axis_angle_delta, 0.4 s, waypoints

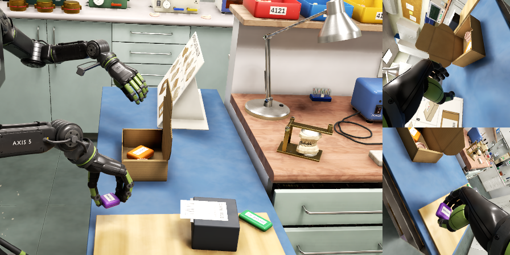R 432 -343 93, 8 -11 -99, 86 52 1, 38, tips 15 19 124, 21 73 125, 4 73 125, -13 72 122, -28 69 109. L 506 216 127, 52 -3 -86, -39 88 -27, 42, tips 15 -18 124, 21 -75 125, 4 -75 125, -13 -76 121, -28 -78 109. Base. Camera 457 -1359 778, 15 89 -43, 99 -13 8

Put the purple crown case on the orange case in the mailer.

right position: 0.1 6.6 4.2; rotation: 0.00 0.01 1.00 3.1; gripper: 2.3; thumb: -0.1 1.7 -0.4; index: 0.0 -1.0 -0.2; middle: 0.0 -0.6 -0.1; ring: 0.0 -0.2 0.0; little: 0.0 0.0 0.0
left position: 0.0 0.0 0.0; rotation: -1.00 0.00 -0.06 0.1; gripper: 4.2; thumb: 0.0 0.1 -0.1; index: 0.0 0.1 0.0; middle: 0.0 0.0 0.0; ring: 0.0 0.0 0.0; little: 0.1 0.0 -0.1
base: 0.0 0.0 0.0
